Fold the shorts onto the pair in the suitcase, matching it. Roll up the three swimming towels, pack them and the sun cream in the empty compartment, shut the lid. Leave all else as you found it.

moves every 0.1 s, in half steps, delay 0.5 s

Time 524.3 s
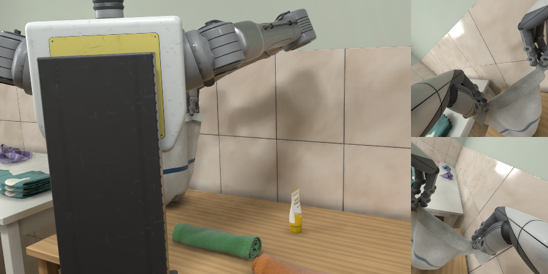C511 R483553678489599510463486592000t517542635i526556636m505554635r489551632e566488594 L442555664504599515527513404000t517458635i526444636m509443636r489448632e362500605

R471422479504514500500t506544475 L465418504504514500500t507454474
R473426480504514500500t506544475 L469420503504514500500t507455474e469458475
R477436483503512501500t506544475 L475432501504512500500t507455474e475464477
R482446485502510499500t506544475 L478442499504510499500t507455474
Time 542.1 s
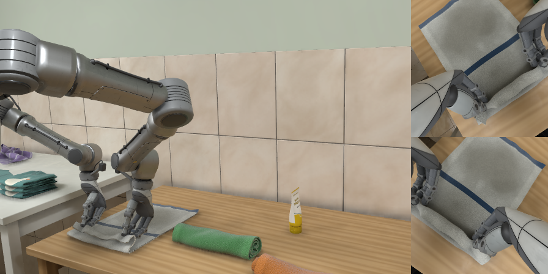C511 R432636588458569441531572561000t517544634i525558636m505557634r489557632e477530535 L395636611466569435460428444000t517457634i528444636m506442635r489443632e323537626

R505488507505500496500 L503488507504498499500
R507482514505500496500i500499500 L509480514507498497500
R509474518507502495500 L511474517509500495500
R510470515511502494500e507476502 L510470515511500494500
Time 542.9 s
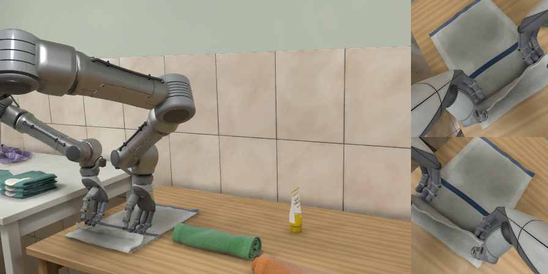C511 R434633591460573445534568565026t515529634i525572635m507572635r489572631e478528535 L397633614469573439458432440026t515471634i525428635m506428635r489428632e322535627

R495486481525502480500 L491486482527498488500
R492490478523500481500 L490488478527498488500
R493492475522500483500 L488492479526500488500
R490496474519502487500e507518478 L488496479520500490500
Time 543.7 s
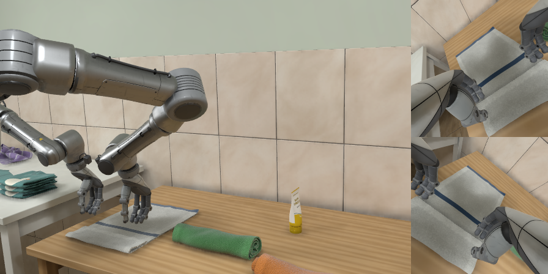C511 R436625590482595473549532581026t515529634i525572635m507572635r489572631e485524526 L397625614485595472450468419026t515471634i525428635m506428635r489427632e312533629

hold
hold
R503502501502500499500 L501500502
R507504506 L505504509502500499500
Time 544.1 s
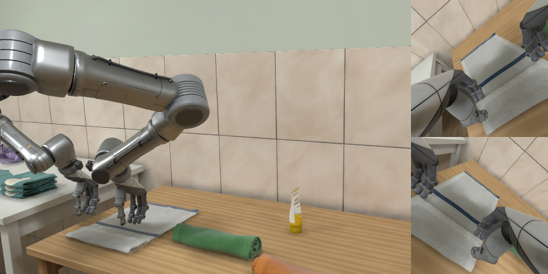C511 R434625587489598482551521583026t515529634i525572635m507572635r489572631e487528522 L395625611489598482449479417026t515471634i525428635m506428635r489427632e309538628

R511510511503502497500 L509508514504500499500
R512514515505502496500 L513514517505500496500e512504498
R515518518505500496500 L514518520505500496500e511508496
R515522518505500496500 L512522521505500496500e510516492
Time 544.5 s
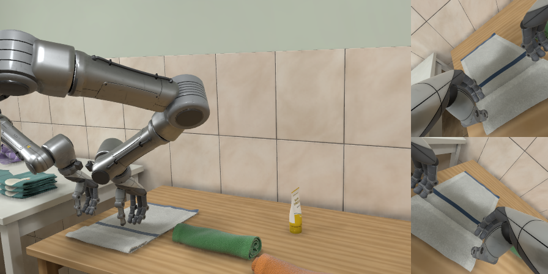C511 R435625587489598482551521584026t515529634i525572635m507572635r489572631e487528522 L395625611489598482449479417026t515471634i525428635m506428635r489427632e309538627

R512526515507500497500 L511526517507502495500e509520490
R511526511507502497500 L509528514507502495500
R507528506507502495500 L505528507507500495500
R503528501505500496500 L503528501505500496500
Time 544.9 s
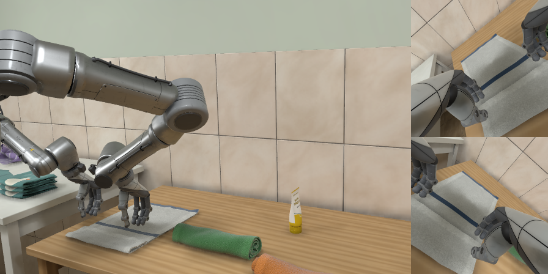C511 R437628590491598485552518584026t515529634i525572635m507572635r489572631e486530522 L398627615491598485448482416026t515471634i525428635m506428635r489427632e310538627

R499526498504500499500 L500526500504500499500
R500522500 L498522501
R499518498 L499518498
R499512498e494504507 L499514498
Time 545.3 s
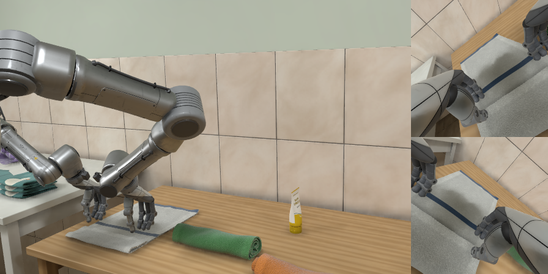C511 R440634593493599489553513584026t515529634i525572635m507572635r489572631e484535522 L400634619493599489447487416026t515471634i525428635m506428635r489427632e312542625

Re495500508
hold
hold
R497502497t500498500i500503500m500502500r500502500 L496500495501500497500t500502500i500497500m500497500r500498500
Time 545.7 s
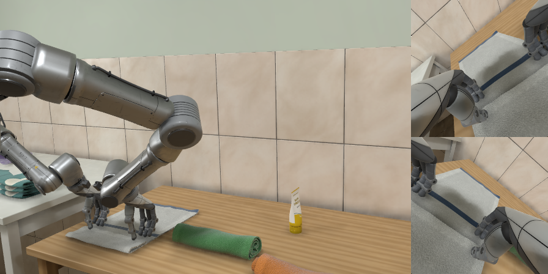C511 R441640594494599491553511584026t515529634i525572635m507572635r489572631e482540521 L401639619494599491447489416026t515471634i525428635m506428635r489427632e312547623

R495500493501500497500t499494500i500507500m500507500r500506500 L495500493t499507500i500492501m500492501r500494500
R495500491503500497500t498489500i500512500m499511500r500509500 L495500493502500499500t498512500i500488501m500488501r500491500
R495500491t498485500i500516500m499515500r500511500 L495500493504500499500t497516499i500484500m500484500r500489500
R495500491502500499500t497483499i500518499m499517499r500511500 L495500491t497517499i500481499m500482499r500489500
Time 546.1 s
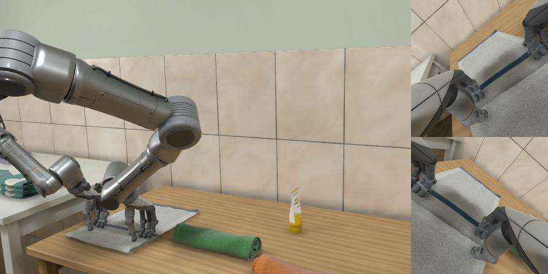C511 R441641594494599492553510584026t515529634i525571635m507572635r489572631e482540521 L401641619494599491447490416026t515471634i525429635m506428635r489427632e312548622

R495502493502500499500t497482499i500519499m500519499r500511500 L495500493502500499500t498515499i500480498m500481499r500489500
R497502493502500499500t498489500i500519499m500518499r500511500 L495502493t499509500i499481498m500482499r500489500e503498501
R497500493t499496501i500515499m500515499r500509500 L495500493502500499500i499486499m500486499r500492500
R497500493502500499500i500510499r500505500 L495500493t500500501
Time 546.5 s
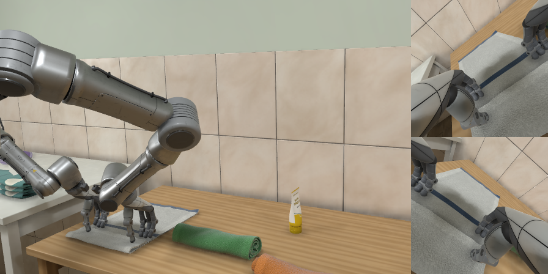C511 R440641593496600493553508584036t514525634i525577635m507577635r489578631e482541521 L400641618495600492447491416037t514476634i525423635m506423635r488422632e311549622

R495500493t500503500i500501500m501504500r500501500 L495500493i500498500m500497500
R495500493t501513500i500487502m501493502r500498500 L495500493t500493501i501507502m500502502r500501500
R495500493t501526498i500478502m500487502 L495500493502500499500t501485500i501515502m500507502
R495500491500500500500t502536494i499473500m500483501 L495500491t501475498i500520502m500512502
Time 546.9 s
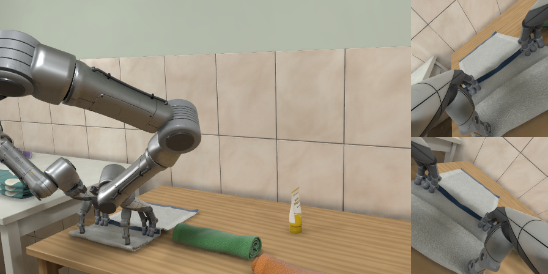C511 R439641592496600495553507584081t511504634i524601634m506601634r489593631e482542519 L399641617497600494447493415080t511495633i524398634m506399634r488406632e311549621

R495500491t501525495i499480499m500486500r500496500 L495500491t502470494i499522500m500513500
R495500491502500499500t500511497i500486498m500487499r500493500 L495500493499500498500t501481496i499516499m500512500r500504500
R497500493t498498501m500490500r500490500 L495500493t499493498i500511498m500510499r500507500
R497500493t498494502i501497500m500493500r500489500 L495500493500500500500t498502501i500506499m500508500r500510500
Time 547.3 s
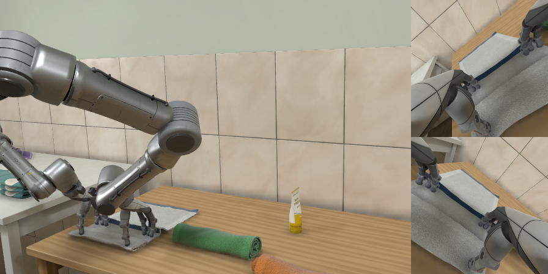C511 R439641591497600496553505584073t512512634i524600635m507603634r489595631e482543518 L399641616497600495447494415080t512491634i524396635m506394634r488404632e310550621

Rt498493502r500489500 Lt498505502i501503500r500510500
R497500497t498494502i500500501m500498500r500490500 Lt498505502r500510500
Rr500493500 Lm500502500r500508500
Rt499496501i500501500r500495500 Lt499504501i500499500
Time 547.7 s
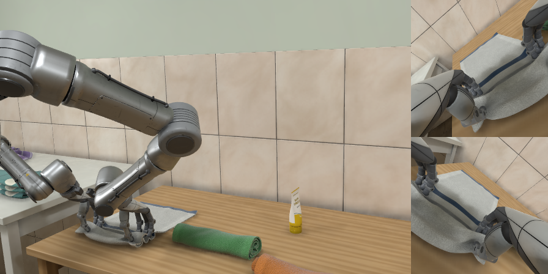C511 R438641589497600497553504585024t517540630i524576634m506584634r489590631e482544518 L398641615498600496447496415033t517463630i524419635m507410635r488407632e309551621

Rt499497501 Lr500503500
Rt499497501 Lt499503501
Rm500500501 Lt499503501
Rt499498501
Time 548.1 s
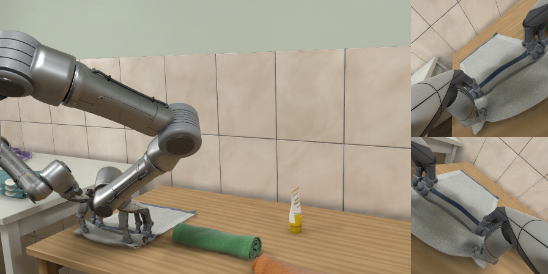C511 R437641589497600497553504584027t516533632i525574635m506579635r489578631e482544517 L398641614498600496447496415032t516467632i525422635m507416635r488418632e309551621

Rr500499500
hold
R499494496i500500501m500499500r500498500 L499494498
R499486496 L499486496t500502500
R499478498 L499478498
R499472498i500499500m500499500r500499500e507480508 L497472499
R495472493501500497500t500498500m500498500r500505500 L493470494504500499500t499507500i500497500m500501500r500495500
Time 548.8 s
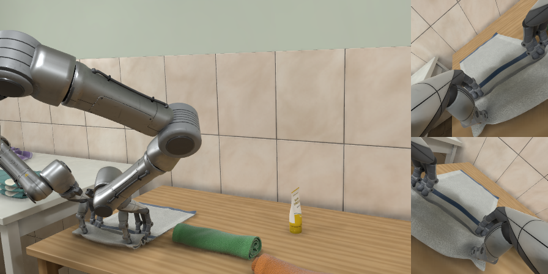C511 R437641589497600497553504584030t515530634i525575635m506578635r489573631e482544517 L398641614498600496447496415036t515472634i525421635m507417635r489423632e309551621

R491474488505500496500t499494500i500503500m500501500r500508500 L491474486505500496500t498510500i500494500m500498500r500491500e496490506
R490480485505500496500t499491500i500507500m500506500r500511500 L489480483505500496500t498512500i500491500m500494500r500488500e496494501
R489486483503500497500t498490500i500510500m500509500r500511500 L492486484t498512500i500490501m500491501r500489499
R493492488t498489500i500511500m500511500r500511500 L494492489502500499500t498511500i500489501m500489501r500489499
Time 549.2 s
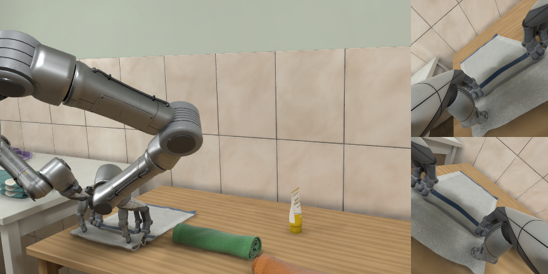C511 R437638588497600497553504584031t515529634i525575636m506577635r489571631e483543517 L398638614498600496447495415038t515473634i525421635m507417635r489423632e308550621

Rt498489500i500511500m500511500r500511500 Lt499508500i500492500m500492500r500492500
R498498501t498489500i500511500m500511500r500511500 Lt499505500
R498498501
hold
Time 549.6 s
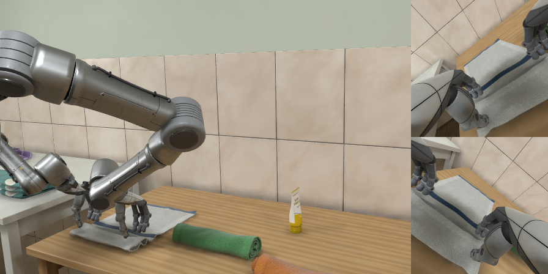C511 R436633587499600499554502584035t514525634i525576636m506577635r489577631e484541516 L396633612500600499447499415048t513481634i525417635m507416635r488417632e307548622

Rt501503500i500498500m500497500r500497500 Lt501497500i500503500m500502500r500502500
R498498494502500499500t501507500i500494500m500493500r500493500 L498500494t501493500i500507500m500506500r500505500
R495498493t502509500i500491500m500490500r500490500 L495500493502500499500t502490500i500509500m500509500r500508500
R494500489502500499500t501509500i500490500m500489500r500489500 L495500491t502489500i500510500m500511500r500510500
